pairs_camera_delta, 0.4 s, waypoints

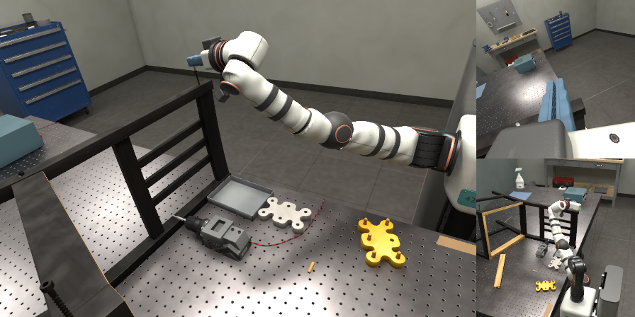R -113 -247 798, -65 -15 74, 71 -46 53, 3. Camera 627, -10 -82 -56

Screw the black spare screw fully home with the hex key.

position x=+1 y=+2 z=+1 rotation rx=-2.9 ry=-12.7 rz=-7.4 grip=-3
